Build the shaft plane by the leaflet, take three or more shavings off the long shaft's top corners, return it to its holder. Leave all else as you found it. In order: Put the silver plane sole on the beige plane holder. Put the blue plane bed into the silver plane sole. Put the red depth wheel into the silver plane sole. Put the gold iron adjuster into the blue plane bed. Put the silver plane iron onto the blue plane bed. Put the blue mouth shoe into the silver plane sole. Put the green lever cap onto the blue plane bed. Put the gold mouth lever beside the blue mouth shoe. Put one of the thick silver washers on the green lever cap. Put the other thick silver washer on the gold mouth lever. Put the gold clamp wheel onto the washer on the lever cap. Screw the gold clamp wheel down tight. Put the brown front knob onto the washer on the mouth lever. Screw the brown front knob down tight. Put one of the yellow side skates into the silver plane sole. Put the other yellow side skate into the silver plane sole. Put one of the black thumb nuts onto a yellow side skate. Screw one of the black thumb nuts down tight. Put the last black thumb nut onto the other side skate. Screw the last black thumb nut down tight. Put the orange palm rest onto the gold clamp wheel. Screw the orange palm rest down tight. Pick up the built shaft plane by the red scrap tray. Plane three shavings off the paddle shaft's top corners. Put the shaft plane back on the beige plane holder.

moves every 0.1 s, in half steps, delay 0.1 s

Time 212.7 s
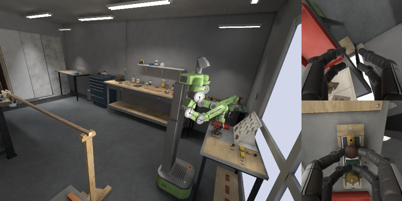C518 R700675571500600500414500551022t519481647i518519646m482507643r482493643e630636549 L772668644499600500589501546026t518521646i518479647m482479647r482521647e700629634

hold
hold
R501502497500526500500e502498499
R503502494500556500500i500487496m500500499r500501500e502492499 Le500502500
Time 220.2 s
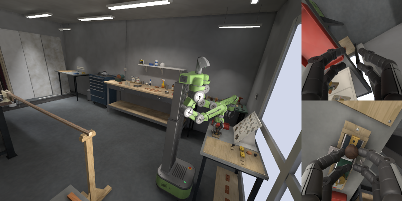C518 R699676571499600500402499522023t518481647i518520647m482509644r482492643e629635549 L772667644500600500589500546026t518521646i518479647m482479647r482521647e700629634

R510500490499614498500e510504501
R508498486500614500500e509500499
R504500484500614500500e505498497
R502500483500614500500e502502496 Le502498499
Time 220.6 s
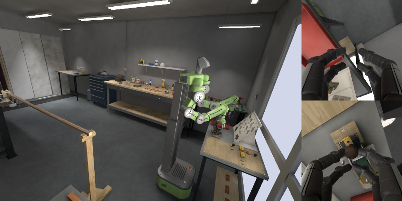C518 R702676569500600500453500588023t518481647i518519647m482509644r482492643e631635549 L772667644499600500589501546026t518521646i518479647m482479647r482521647e700629634

R497498483500614500500e498502497
R493500483500614500500e494500494
R490500483500614500500e490500494
R488498486500614500500e490500494
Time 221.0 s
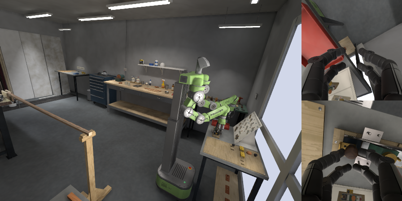C518 R702676565500600500537500593023t518481647i518519647m482509644r482492643e630635548 L772667644499600500589501546026t518521646i518479647m482479647r482521647e700629634

R484500488499614498500e486500496
R482500492499614498500e486500496
R481500495500614500500e486502496
R480500498500612500500
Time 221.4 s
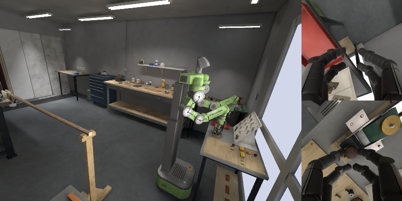C518 R699676563500600500594500533023t518481647i518519647m482509644r482492643e627635547 L772667644500600500589500546026t518521646i518479647m482479647r482521647e700629634

R482500501500602500500
R486500503500586500500
R490500503500550500500
hold
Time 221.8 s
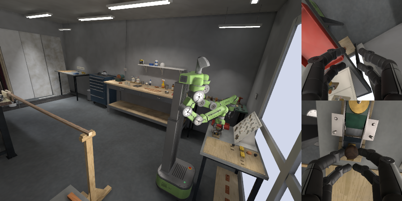C518 R696676563500600500591500458022t518481647i518519647m482509644r482492643e625639546 L772667644500600500589500546026t518521646i518479647m482479647r482521647e700629634

R497498499500502500500
hold
Rt500506498i500492498
Rt500502499i500497499
R497500499t500499500i500501500m500501500r500499500
Rt500499500i500501500m500502500r500498500
Rt500498500i500502500m500503500r500497500
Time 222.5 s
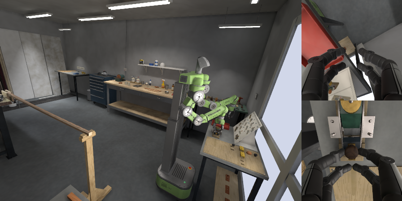C518 R696676563500600500588500452025t518480647i518520647m482509644r482492643e625639546 L772667644500600500589500546026t518521646i518479647m482479647r482521647e700629634

Rt500497500i500502500m500503500r500497500
Rt500495500i500505500m500508501r500492501
Rt500497500i500503500m500510502r500489502
Rt500499500m500510502r500489503
